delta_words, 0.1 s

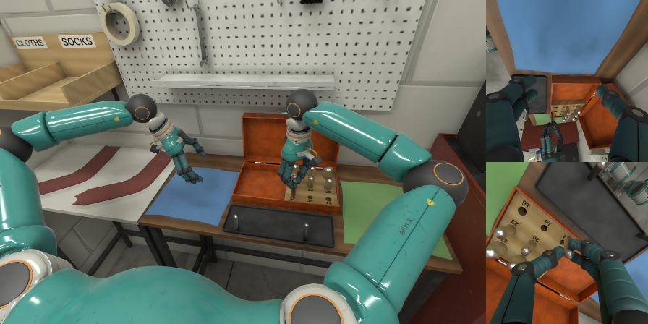R 115 487 535, -1 100 0, -86 -1 -51, 5, tips 0 -12 146, 12 10 147, -12 11 147. L -169 464 603, 44 89 10, 9 -16 98, 90, tips 0 54 146, 12 -53 147, -12 -53 147. Base. Camera 596, -4 61 79, 100 7 0

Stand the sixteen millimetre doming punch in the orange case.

R right 39 down 2 near 1 tipaway 0 close 5t500505498i500496498m500496498 L right 0 open 1t500500500i500500500m500500500 B500500500
